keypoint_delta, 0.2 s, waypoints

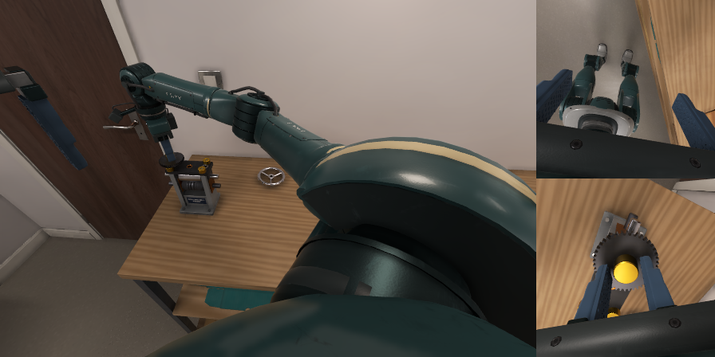R -296 349 511, 1 100 1, -52 0 85, 32. L -242 126 130, 0 100 0, 58 0 81, 110. Base. Head -54 41. Camera 571, 0 66 75, 100 0 0

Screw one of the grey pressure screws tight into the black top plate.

R500500499519499543479500461 L500500500 B499500500
